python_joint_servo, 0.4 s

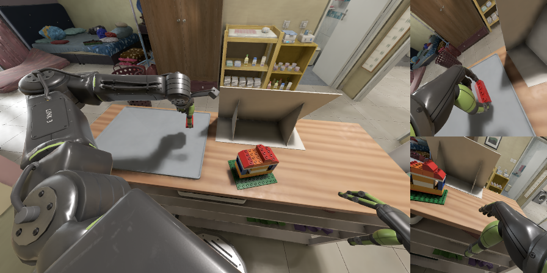R joints -13 57 12 132 -110 53 -166, 391 -241 72, 15 39 -91, 91 31 28, 96, tips 15 -12 123, 21 106 124, 4 106 125, -13 107 122, -28 104 102. L joints 115 73 -111 127 59 -87 91, 431 347 133, 1 1 -100, -81 -59 -1, 39, tips 15 -9 125, 15 -81 125, 6 -45 63, -10 -43 56, -22 -42 51. Torso joints 341. Base. Head 33 47. Camera 87 44 509, 57 38 -73, 55 -84 0
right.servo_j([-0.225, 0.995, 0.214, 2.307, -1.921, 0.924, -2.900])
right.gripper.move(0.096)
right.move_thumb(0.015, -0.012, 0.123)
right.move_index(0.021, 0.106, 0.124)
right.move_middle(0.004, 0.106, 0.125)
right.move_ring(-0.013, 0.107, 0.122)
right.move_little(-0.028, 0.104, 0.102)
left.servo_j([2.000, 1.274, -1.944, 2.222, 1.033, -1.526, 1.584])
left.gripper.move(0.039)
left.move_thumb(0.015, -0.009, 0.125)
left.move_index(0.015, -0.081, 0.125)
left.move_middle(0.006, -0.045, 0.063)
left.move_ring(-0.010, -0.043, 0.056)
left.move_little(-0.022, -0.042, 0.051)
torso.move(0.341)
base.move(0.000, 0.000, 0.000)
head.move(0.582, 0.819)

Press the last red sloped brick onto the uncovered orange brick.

right.servo_j([-0.226, 0.995, 0.215, 2.306, -1.919, 0.923, -2.901])
left.servo_j([1.980, 0.868, -1.858, 2.230, 1.204, -1.718, 2.011])
left.gripper.move(0.024)
left.move_thumb(0.017, -0.042, 0.119)
left.move_index(0.018, -0.049, 0.118)
left.move_ring(-0.010, -0.044, 0.056)
left.move_little(-0.021, -0.041, 0.051)
